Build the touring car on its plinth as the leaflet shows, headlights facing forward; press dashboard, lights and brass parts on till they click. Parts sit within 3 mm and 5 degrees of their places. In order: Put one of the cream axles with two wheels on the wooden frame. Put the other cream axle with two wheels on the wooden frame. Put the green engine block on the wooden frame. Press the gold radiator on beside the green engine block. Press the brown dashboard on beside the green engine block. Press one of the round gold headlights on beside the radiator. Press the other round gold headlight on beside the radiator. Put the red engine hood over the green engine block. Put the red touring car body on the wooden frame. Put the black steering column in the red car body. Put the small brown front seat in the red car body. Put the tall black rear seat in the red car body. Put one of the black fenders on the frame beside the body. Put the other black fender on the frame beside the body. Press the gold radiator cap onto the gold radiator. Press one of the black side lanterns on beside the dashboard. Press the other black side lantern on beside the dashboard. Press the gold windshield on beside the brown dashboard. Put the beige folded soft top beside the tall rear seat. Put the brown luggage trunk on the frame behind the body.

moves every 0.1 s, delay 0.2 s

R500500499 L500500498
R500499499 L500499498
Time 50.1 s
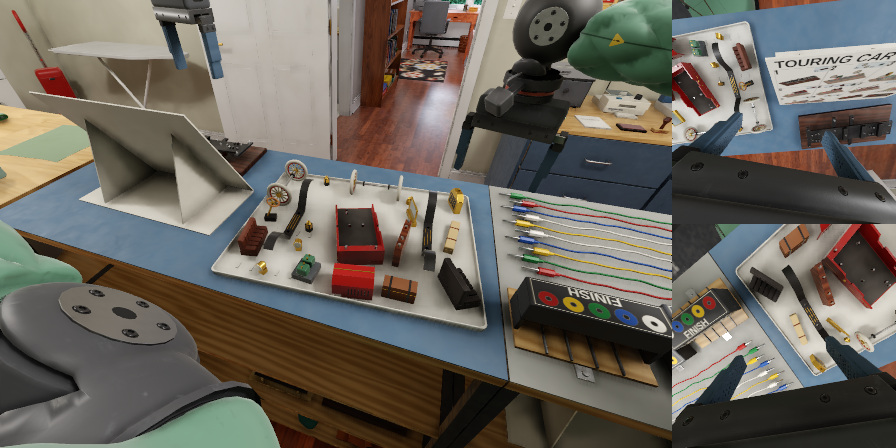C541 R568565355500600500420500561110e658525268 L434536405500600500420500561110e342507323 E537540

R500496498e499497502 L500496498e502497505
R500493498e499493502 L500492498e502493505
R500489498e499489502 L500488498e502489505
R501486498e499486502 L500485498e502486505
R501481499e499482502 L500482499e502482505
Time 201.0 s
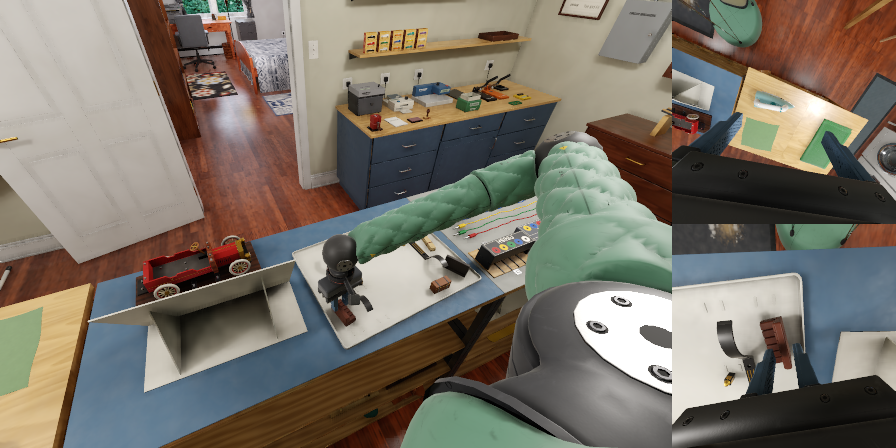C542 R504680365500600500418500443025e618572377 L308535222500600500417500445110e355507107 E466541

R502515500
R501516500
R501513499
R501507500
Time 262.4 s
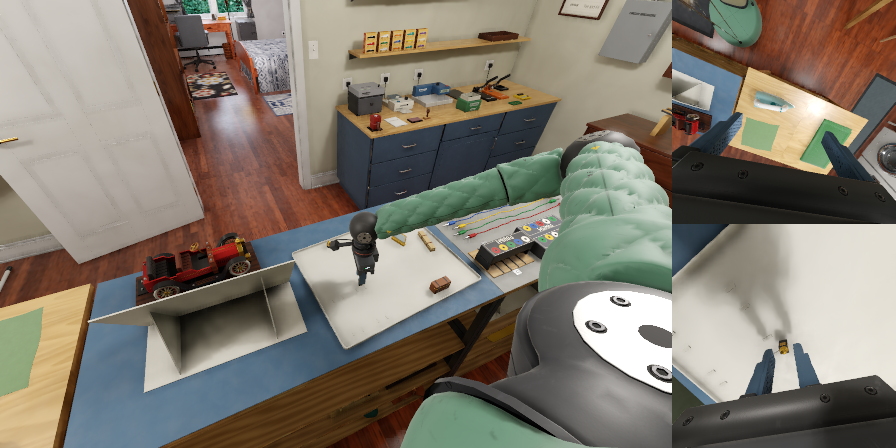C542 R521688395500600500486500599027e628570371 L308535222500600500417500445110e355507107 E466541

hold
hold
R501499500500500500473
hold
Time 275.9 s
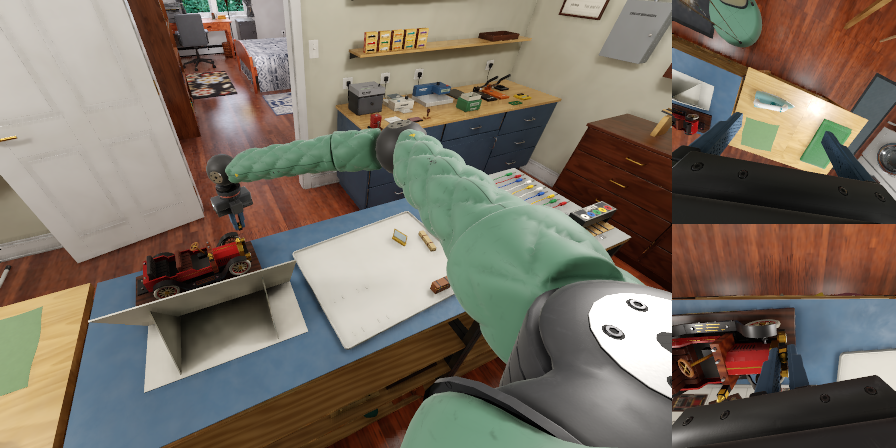C542 R419662427500600500582500557012e538574394 L309535221500600499417500445110e357506106 E466541

R468501480500507500500
R481509488500504500500
R493514495500502501500e479509494
R500511499
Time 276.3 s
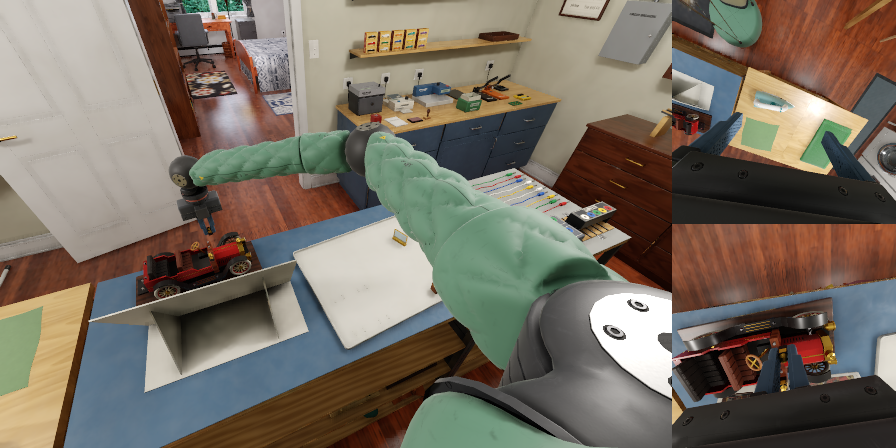C542 R401660418501600500589500546012e522574392 L310534221500600500417500445110e358506106 E466541

hold
R502498500500500500500
hold
hold
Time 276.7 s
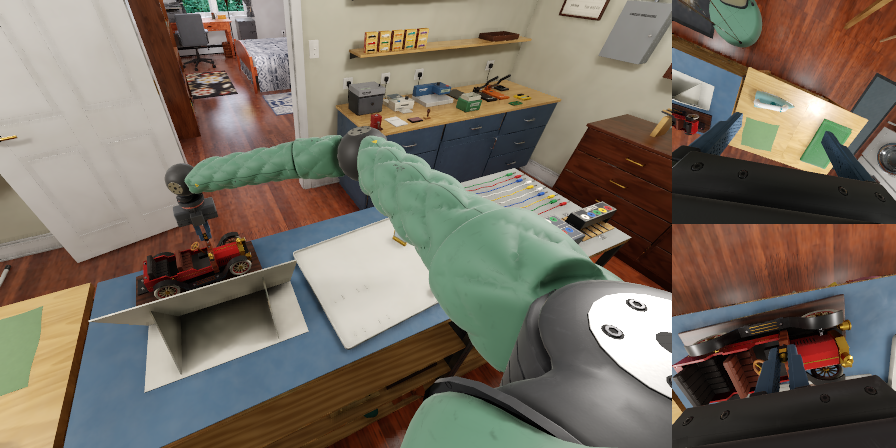C542 R398664416500600500590500544012e519576391 L310534221500600499417500445110e358506106 E466541

R502500499
R502501499
R502503499
R502503500
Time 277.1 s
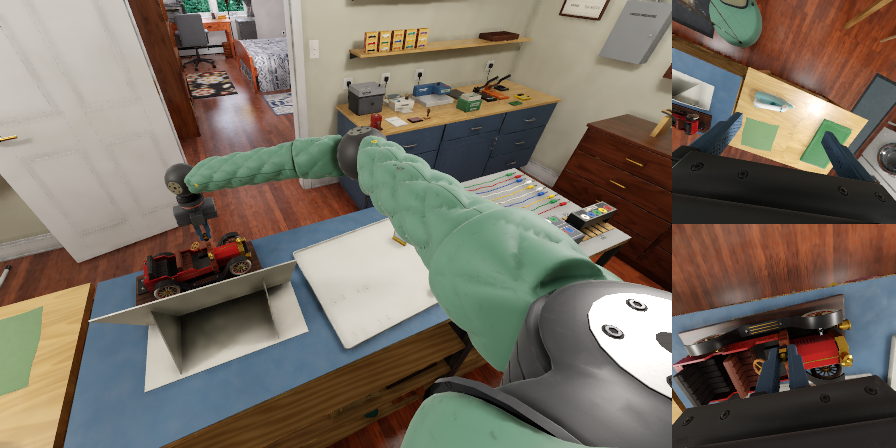C542 R398664417500600500590500544012e519576391 L310534221500600500417500445110e358506106 E466541

R502504500
R501504499
R501505499
R502505499
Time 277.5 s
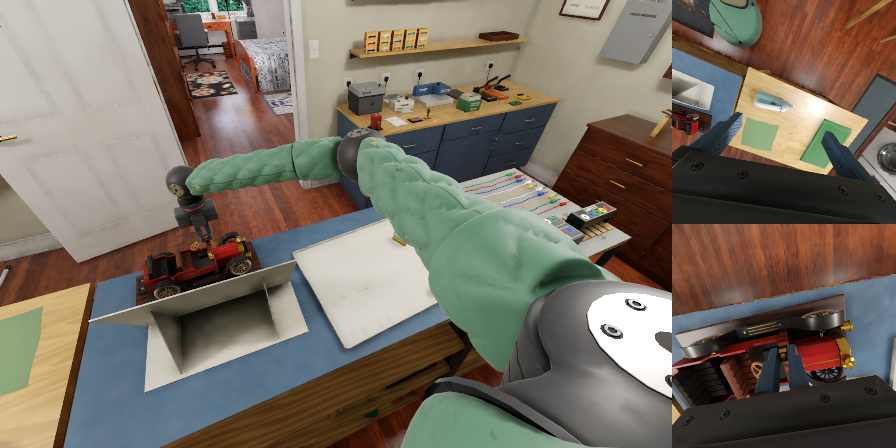C542 R399666417500600500590500544012e519577391 L310534221500600500417500445110e358506106 E466541

R502504500
R502506500
R502508500
R502510499
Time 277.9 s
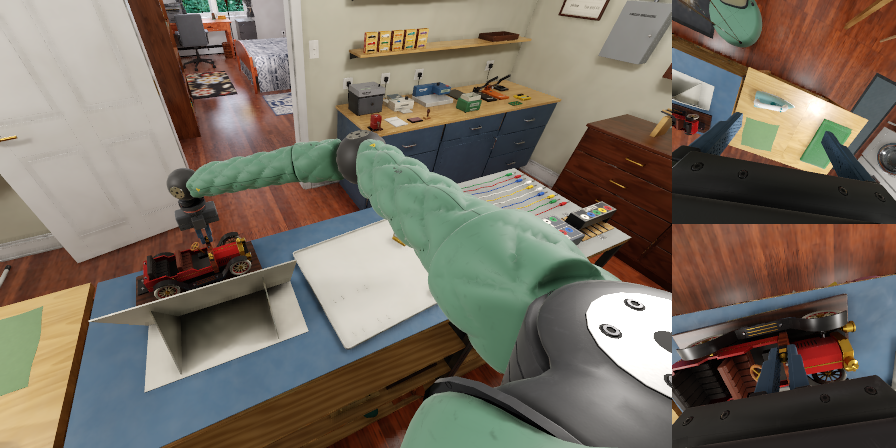C542 R398667417500600500590500544012e519578391 L310534221500600500417500445110e358506107 E466541

R502510500
hold
hold
R502505500
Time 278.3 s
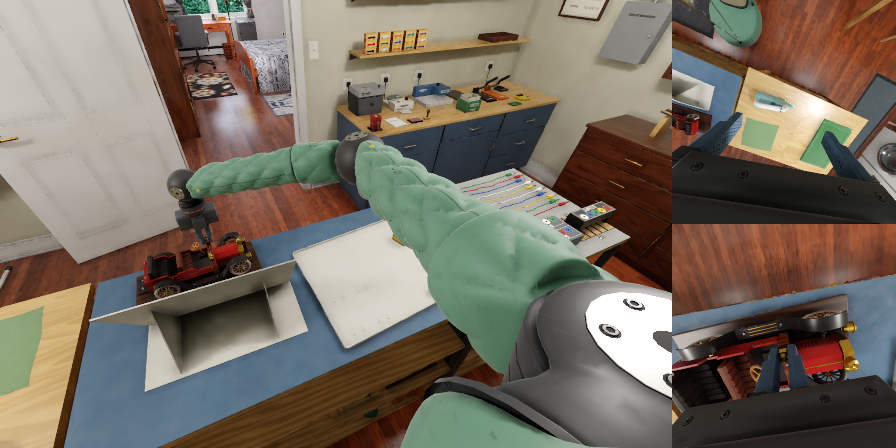C542 R398668417500600500590500544012e517578391 L309535222500600500417500445110e357506108 E466541

R502500500
R502498500
R502496500500500500500
hold
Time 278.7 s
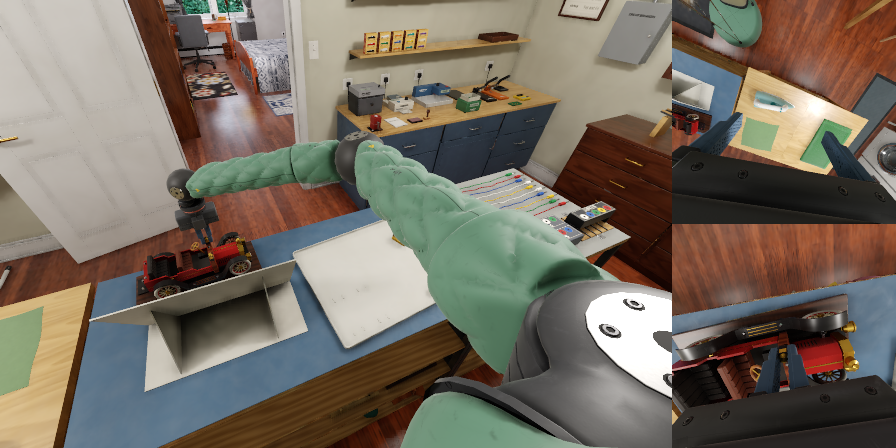C542 R398668417500600500590500544012e518578391 L309535222500600499417500445110e356506108 E466541

hold
hold
hold
R502497500500500500510
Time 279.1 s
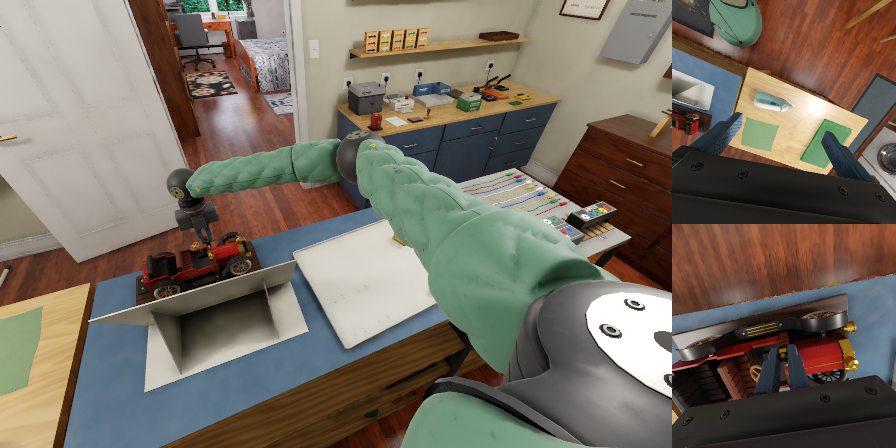C542 R399667416500600500590500544012e519578390 L310534221500600500417500445110e358506106 E466541

R502498500500500500507
hold
hold
R501499499
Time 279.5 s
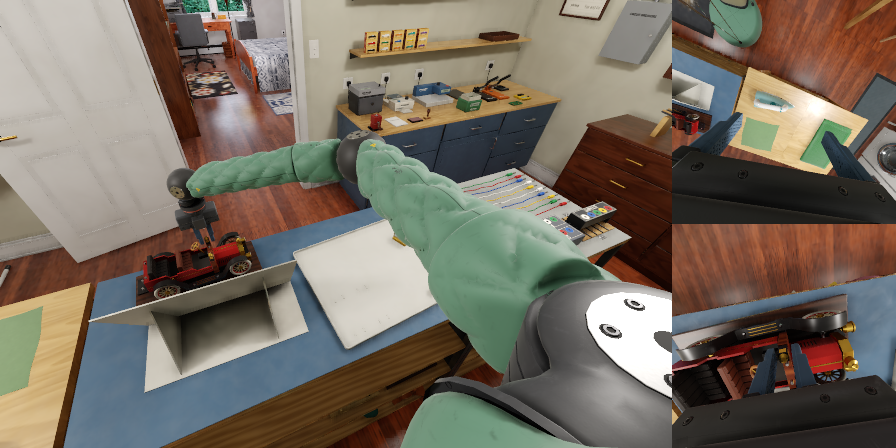C542 R399667417500600500590500544020e519578391 L310534221500600500417500445110e358506106 E466541

hold
hold
hold
hold
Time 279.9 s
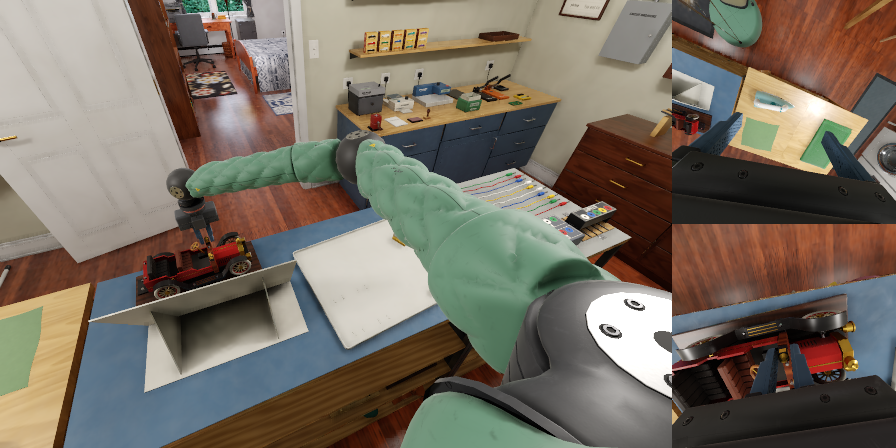C542 R398667416500600500590500544019e518578390 L310534221500600500417500445110e358506106 E466541

hold
hold
R502498499
hold
R502498500
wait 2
R502487499
R504475500
R514471502
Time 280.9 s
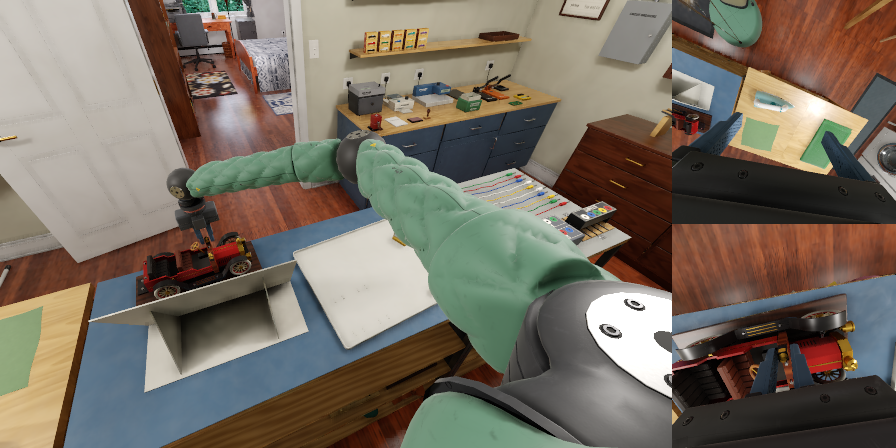C542 R399667416500600500590500544019e519577391 L310534221500600500417500445110e358506106 E466541

R527476503500499500500
R546485508500497500500
R561495510500496500507
R570503512500497500500
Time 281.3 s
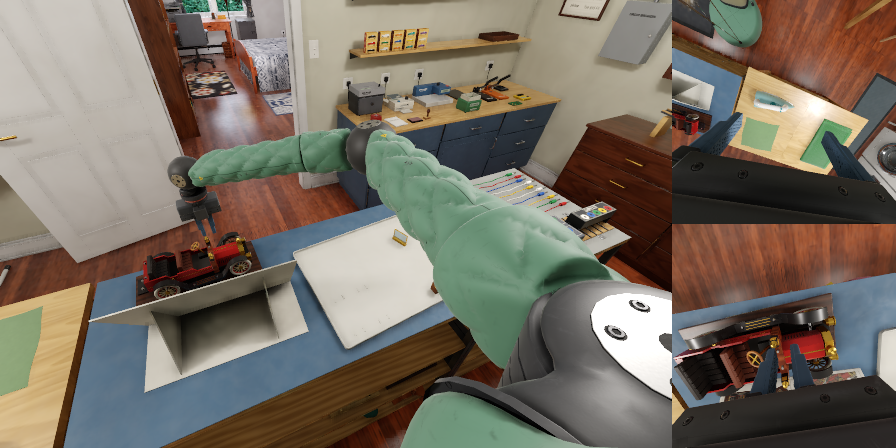C542 R404657417500600500589500545019e526572393 L310535221501600500417500445110e358506106 E466541

R572506511499497500500
R570507510499496500500e553499500
R569507510500496500500e551497498
R568507511500496500500
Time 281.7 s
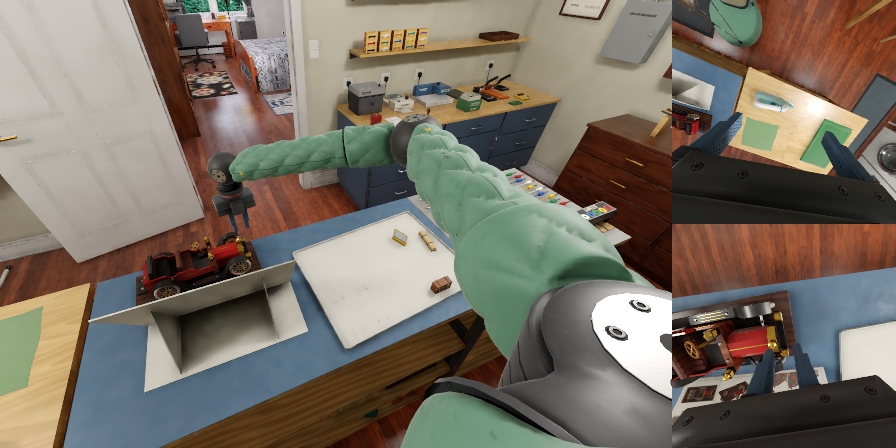C542 R431658421500600500587500549026e551571395 L310534221500600500417500445110e357506106 E466541

R569508511500496500500
R569507511500497500500
R571507511499497499500
R569507511499496499500e546495487
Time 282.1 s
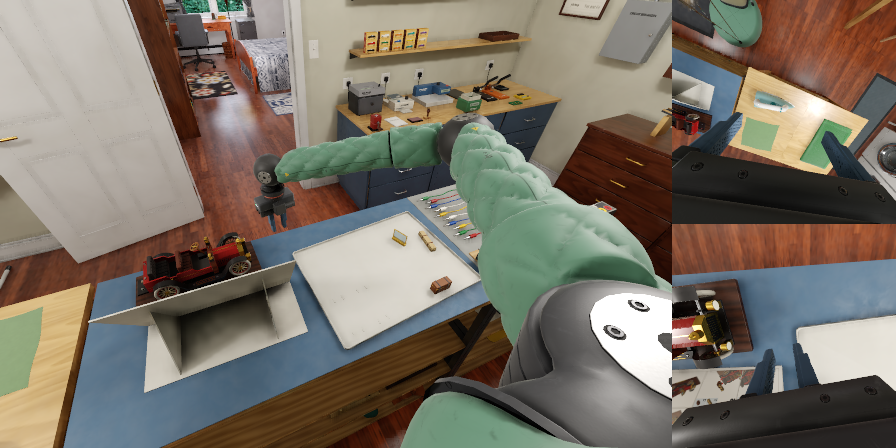C542 R459662426500600500584500555026e577570393 L309535221501600500417500445110e357506106 E466541

R570508511500496500500
R569507511500496500500
R571507511500496500500
R569507511500496500500
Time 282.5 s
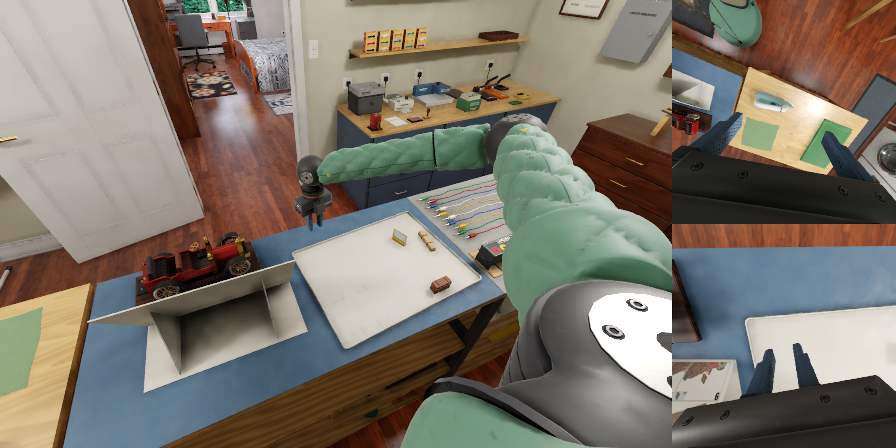C542 R488665431500600500581500559026e599568386 L309534221500600500417500445110e356506106 E466541

R570508511500497500500e538495480
R571507511500497500500e536495479
R570507511500496500500e533496479
R570507511500496500500e532496478
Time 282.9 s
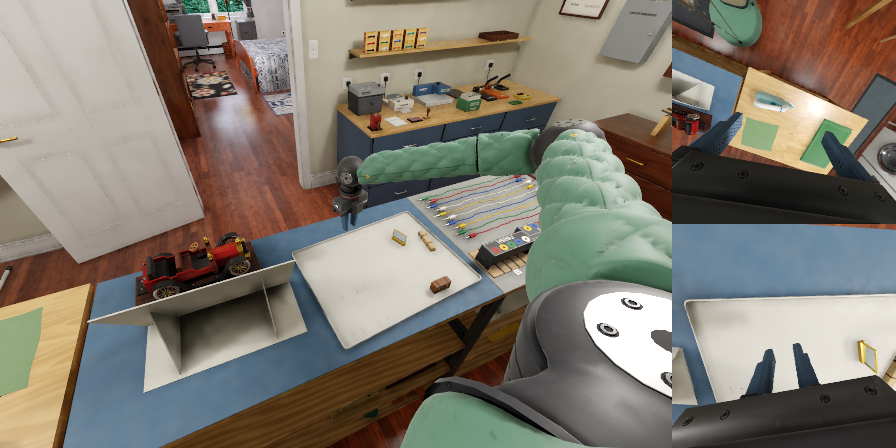C542 R517668435500600500577500563026e619566377 L308534221500600500417500445110e356507107 E466541

R566508510500497500500e525496482
R559510509500497499500
R547512507500497500500
R531514504
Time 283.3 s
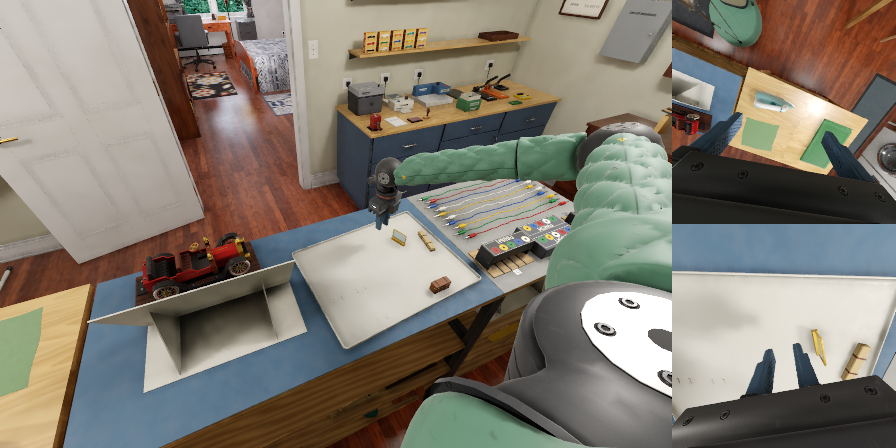C542 R545672440500600500574500567026e634564367 L308535222500600500417500445110e355507107 E466541

R519513502
R509508501
hold
hold
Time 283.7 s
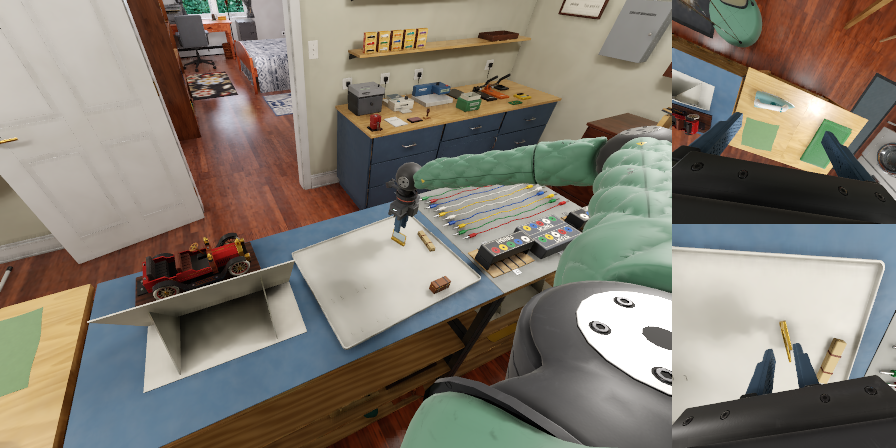C542 R560678442500600499572501569026e638564363 L308535222500600499417500445110e355507107 E466541

hold
hold
hold
R499499499
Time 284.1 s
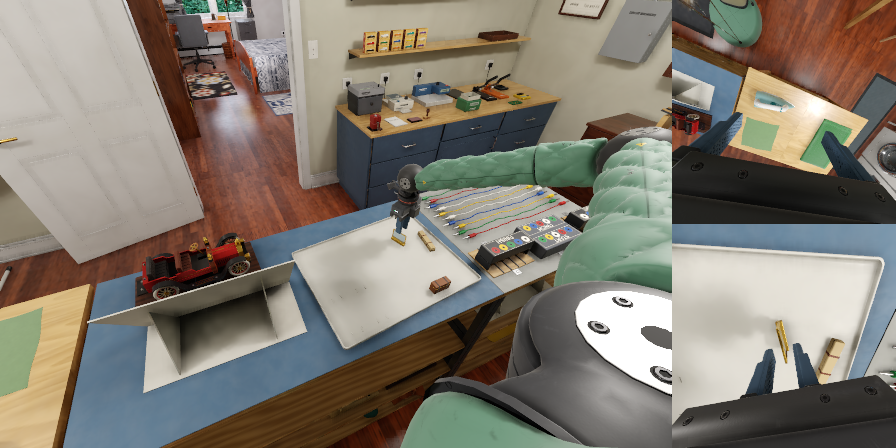C542 R561679443500600500572500569026e639564362 L308535222500600499417500445110e355507107 E466541

R498499499
hold
hold
hold
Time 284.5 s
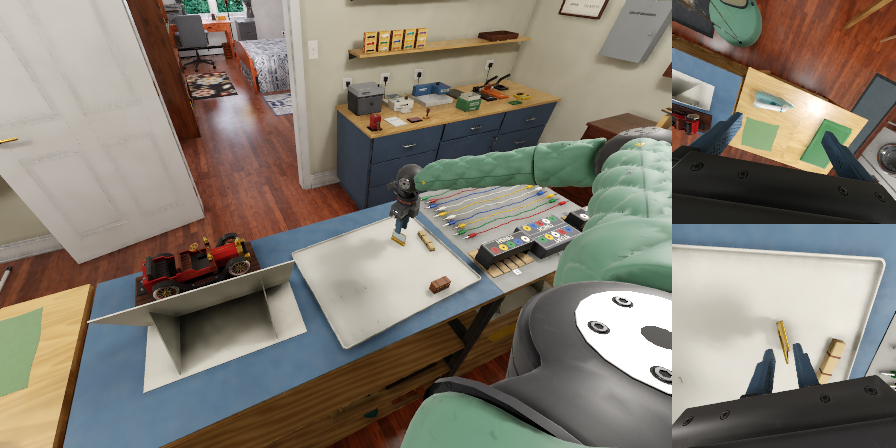C542 R560679443500600500572500569026e638564363 L308535222500600499417500445110e355507107 E466541

R500508499
R500518499
R500527499
R500529499
R500524499501500500500
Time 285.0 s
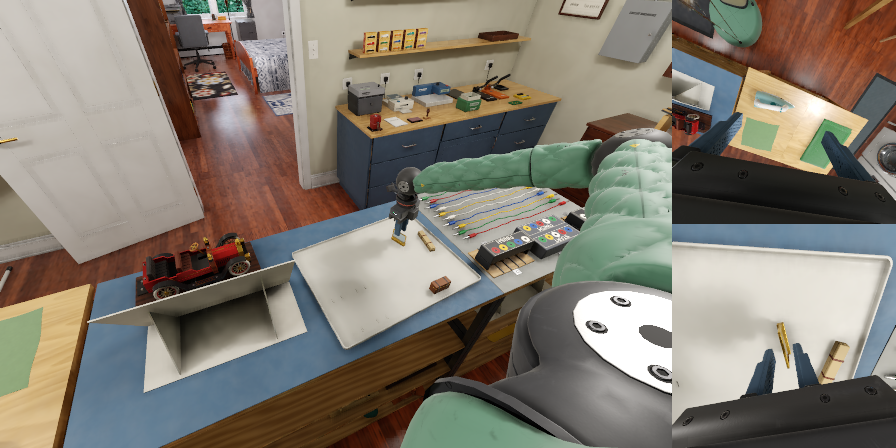C542 R560683443500600500572500569026e637566364 L308535222500600500417500445110e355507107 E466541

R501514499
R501504499
hold
hold
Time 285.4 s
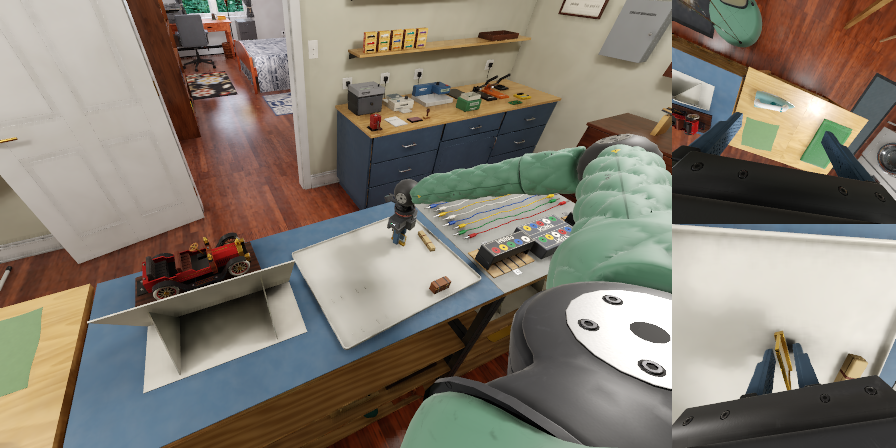C542 R560693442500600500572500569026e634569366 L308535222500600499417500445110e355507107 E466541

R500498499500500500474
hold
hold
hold
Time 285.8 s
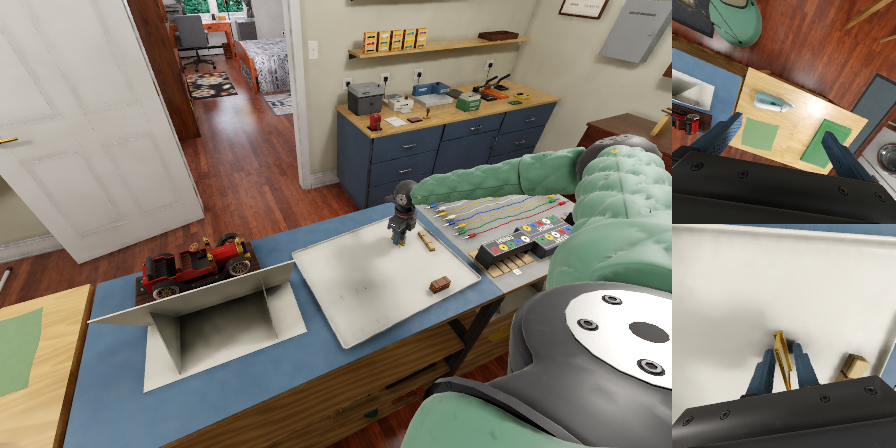C542 R560694443500600500572500569024e634569366 L308535222500600500417500445110e355507107 E466541

hold
hold
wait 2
R501499499
hold
